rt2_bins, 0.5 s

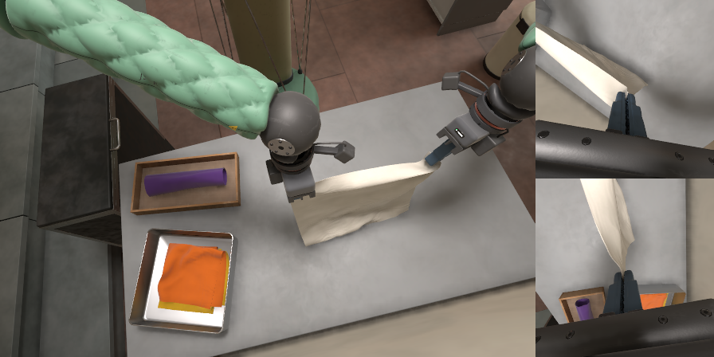R 852 -70 267, 16 0 -99, 99 1 16, 2. L 849 214 267, 8 -34 -94, -27 90 -34, 2. Base. Camera 1028 -109 830, -36 -2 -93, 21 97 -10

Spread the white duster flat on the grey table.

0 74 127 96 128 105 129 254 73 129 96 128 118 125 255 128 128 128
